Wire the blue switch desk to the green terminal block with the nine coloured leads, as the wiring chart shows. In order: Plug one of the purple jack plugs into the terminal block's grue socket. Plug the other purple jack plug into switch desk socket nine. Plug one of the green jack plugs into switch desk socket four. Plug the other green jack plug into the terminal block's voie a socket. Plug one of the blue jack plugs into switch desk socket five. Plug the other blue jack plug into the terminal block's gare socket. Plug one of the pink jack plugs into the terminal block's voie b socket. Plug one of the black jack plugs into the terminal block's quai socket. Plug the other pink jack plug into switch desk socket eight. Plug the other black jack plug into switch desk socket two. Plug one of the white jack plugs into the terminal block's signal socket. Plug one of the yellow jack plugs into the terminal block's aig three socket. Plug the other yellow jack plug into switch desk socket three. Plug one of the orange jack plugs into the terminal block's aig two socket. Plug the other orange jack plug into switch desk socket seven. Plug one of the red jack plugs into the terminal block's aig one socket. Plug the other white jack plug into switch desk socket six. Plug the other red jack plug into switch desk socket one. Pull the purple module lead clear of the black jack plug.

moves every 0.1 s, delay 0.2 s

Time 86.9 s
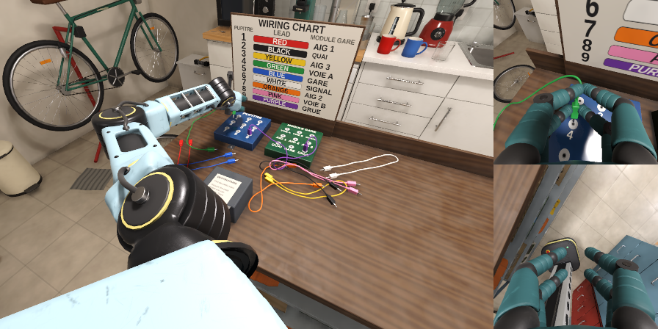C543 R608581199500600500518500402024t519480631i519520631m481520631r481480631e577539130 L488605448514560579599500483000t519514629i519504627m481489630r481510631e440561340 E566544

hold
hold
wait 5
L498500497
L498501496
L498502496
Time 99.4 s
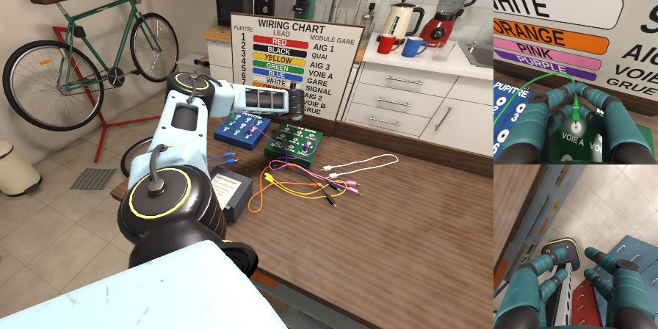C543 R607581199500600500518500402024t519480631i519520631m481520631r481480631e577540130 L539608437513560579599500483000t519504631i519495631m481490630r481511630e470551353 E566544

L499503497
L499503497
L499503496
L499503496
L499502495
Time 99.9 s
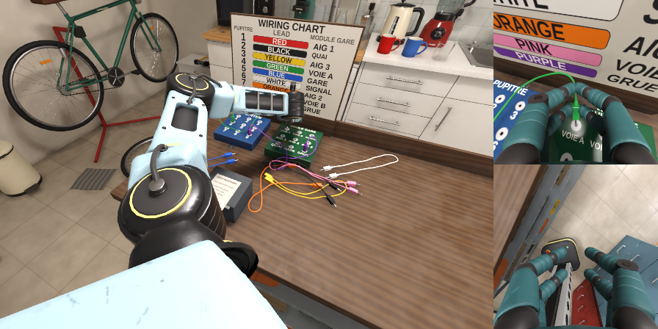C543 R607581199500600500518500402024t519480631i519520631m481520631r481480631e577540130 L539609436513560579599500483000t519504631i519495631m481490630r481511630e470552353 E566544

L498500493
L498499491
L497499489
L497500488
L498502488
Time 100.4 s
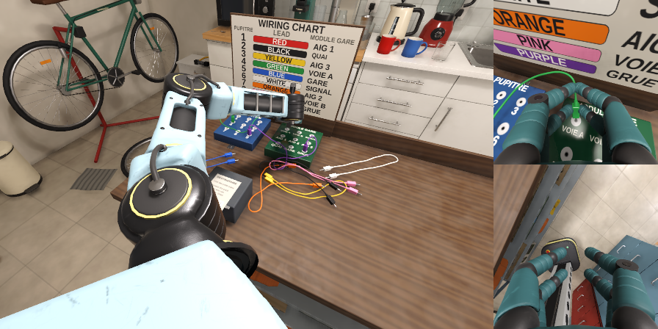C543 R607581199500600500518500402024t519480631i519520631m481520631r481480631e577540130 L539609434513560579599500483000t519504631i519495631m481490630r481511630e469552353 E566544

L499503490
L499505493
L499506496
hold
hold
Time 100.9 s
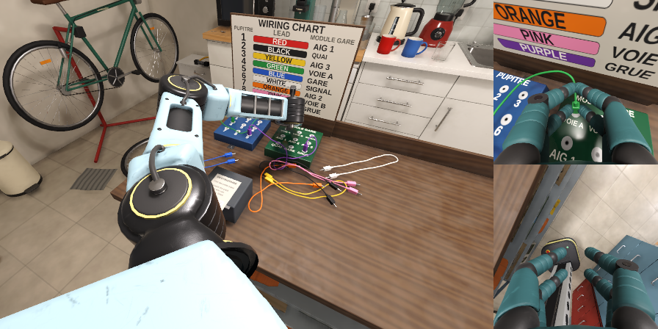C543 R607581199500600500518500402024t519480631i519520631m481520631r481480631e577540130 L538609431513560579599500484000t519504630i519495631m481490631r481511630e467552353 E566544

hold
hold
hold
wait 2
L500505499
L500508499
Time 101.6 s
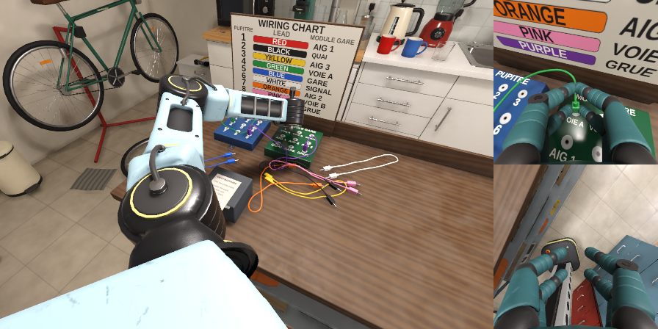C543 R607581199500600500518500402024t519480631i519520631m481520631r481480631e577540130 L538610430513560579599500483000t519504630i519495631m481490631r481511630e467552353 E566544

L500510499
L500511501
L500512502
L500511503
L500510503
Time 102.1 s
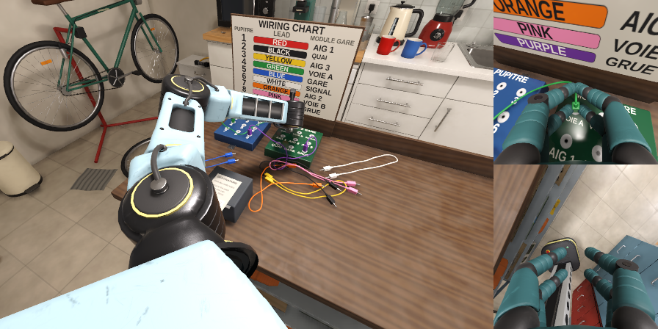C543 R608581199500600500518500402024t519480631i519520631m481520631r481480631e577540131 L539612431513560579599500483000t519504630i519495631m481490631r481511630e468552354 E566544

L500511504
hold
hold
hold
L499505502t500479487i500531477m500531480r500469480
L499500500t500493495i500515490m500517491r500483492
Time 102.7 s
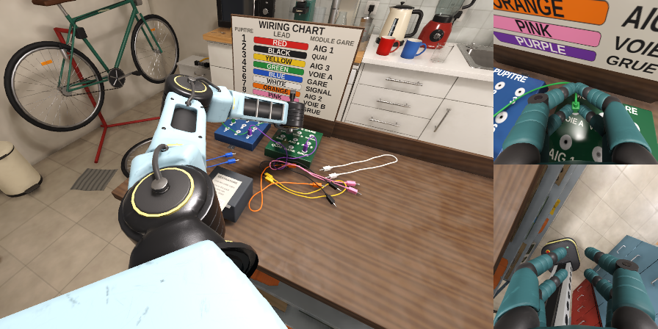C543 R608581199500600500518500402024t519480631i519520631m481520631r481480631e577540132 L539613432513560579599500483000t519504630i519495631m481489631r481511630e469553355 E566544

L499499499t500510500i500494499m500498499r500502500
L499498498t499516501i500485500m500491500r500509501
L497492490i500483501m500491500r500511501
L495482480500499500500i500485501m500492501
L489470468498494500500i500494500m500497500r500504500
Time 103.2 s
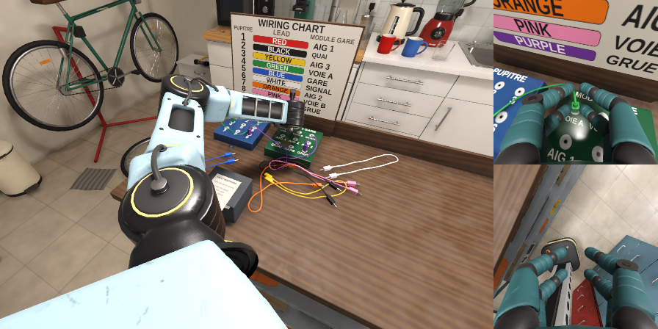C543 R608581199500600500518500402024t519480631i519520631m481520631r481480631e577539130 L538612430513560579599500483013t519516631i519487630m481484630r481515631e467552352 E566544

L482462462495487500500i500500501r500501500
L472463465490476500500i500502500r500499500
L464470472485466499500i500502500
L459480481482459498500
L457487485481456496500
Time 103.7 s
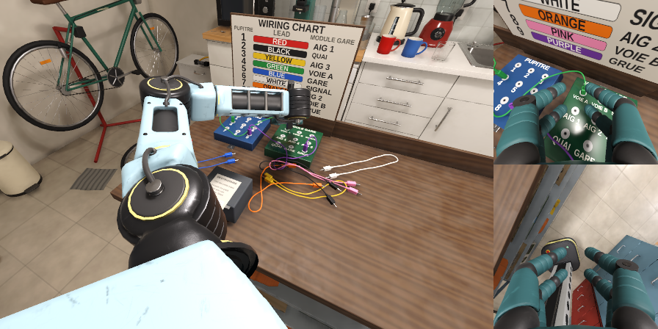C543 R607581199500600500518500402024t519480631i519520631m481520631r481480631e577540130 L531600417500566575600499501026t518521631i519479631m481479631r481521631e460552351 E566544

L456492488481455494500
L456495489482455491500
L456498489483455489500
L456500489485454487500
L457501489487454485500
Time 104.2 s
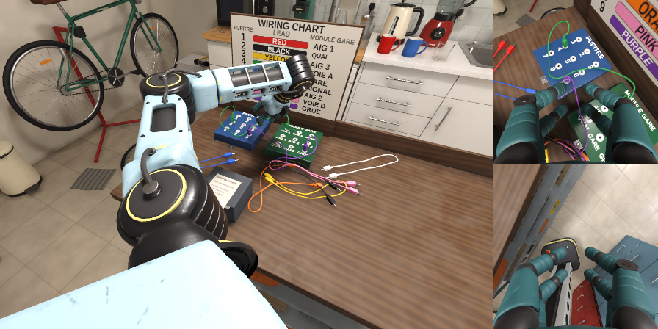C543 R607581199500600500518500402024t519480631i519520631m481520631r481480631e577540130 L512596411469584544580498559025t518521631i519479631m481479631r481520631e461550351 E566544

L456503488489454484500
Re501500500 L456506486491455482500e473510490
L455509485494455481500e466516485
L456515483496456481500
L457522482498457481500
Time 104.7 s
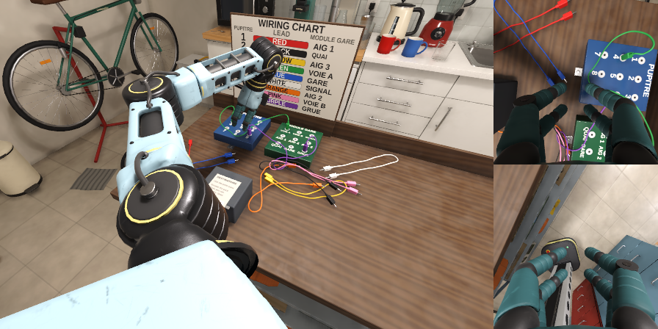C543 R607581199500600500518500402024t519480631i519520631m481520631r481480631e577540130 L496597406472595511532498595025t518521631i519479631m481479631r481520631e455551349 E566544

L463529484500462483500
L471534487502468486500e467523472
L481534491502479491500
L490530494501488495500
L496521497
